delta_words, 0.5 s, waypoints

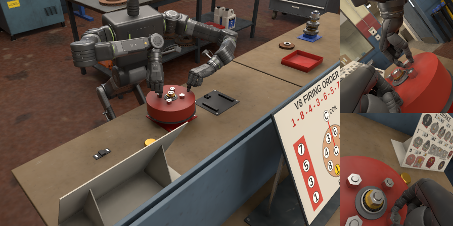R -61 694 1124, 0 100 0, 4 0 -100, 5, tips 7 32 123, 17 60 125, 7 45 63, -10 43 56, -22 42 51. L 73 702 1169, -40 87 -28, 72 49 49, 0, tips 21 -44 81, 17 -51 125, 6 -44 74, -10 -40 66, -22 -39 60. Base. Camera 1639, -1 58 81, 100 3 0

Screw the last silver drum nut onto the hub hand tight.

R right 0 cw 3 close 5t521536482i505469484m500500500r500499500l500500500 L right 0 tipaway 0t501500500i500500499m500500500r500500501l500500500 B500500500
